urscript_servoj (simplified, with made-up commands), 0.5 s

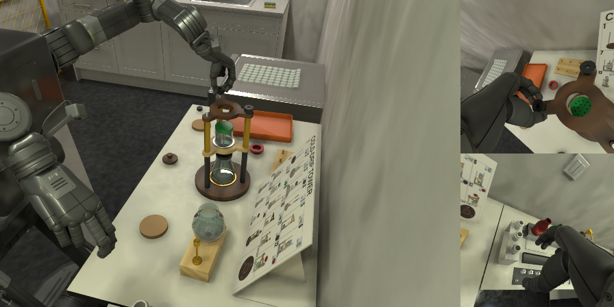R joints 83 62 -60 130 -116 105 -103, 399 -269 342, 0 0 -100, 94 -34 0, 69, tips 16 5 124, 21 90 125, 4 89 125, -10 40 66, -21 39 60. L joints 117 60 -107 109 72 -95 94, 465 345 332, -4 -6 -100, -66 -75 7, 21, tips 15 -30 126, 22 -66 124, 4 -66 123, -10 -40 66, -22 -39 59. Torso joints 380. Base. Camera 698 -570 803, -16 78 -61, 97 23 4
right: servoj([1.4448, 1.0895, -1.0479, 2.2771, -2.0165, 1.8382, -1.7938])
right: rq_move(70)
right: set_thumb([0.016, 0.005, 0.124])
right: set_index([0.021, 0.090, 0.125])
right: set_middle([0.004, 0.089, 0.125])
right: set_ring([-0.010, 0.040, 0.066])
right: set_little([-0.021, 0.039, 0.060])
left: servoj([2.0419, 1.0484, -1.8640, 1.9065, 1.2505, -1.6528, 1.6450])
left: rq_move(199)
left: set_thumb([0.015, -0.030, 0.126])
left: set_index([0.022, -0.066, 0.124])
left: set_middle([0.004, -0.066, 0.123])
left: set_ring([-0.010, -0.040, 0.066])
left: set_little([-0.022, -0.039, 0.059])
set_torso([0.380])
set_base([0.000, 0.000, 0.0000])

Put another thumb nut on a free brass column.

right: rq_move(71)
right: set_thumb([0.015, 0.005, 0.124])
right: set_middle([0.004, 0.089, 0.126])
left: servoj([2.0543, 1.0454, -1.9009, 1.9107, 1.2502, -1.6312, 1.6575])
left: rq_move(239)
left: set_thumb([0.015, -0.038, 0.125])
left: set_index([0.022, -0.063, 0.123])
left: set_middle([0.004, -0.063, 0.122])
set_base([0.000, 0.000, -0.0001])
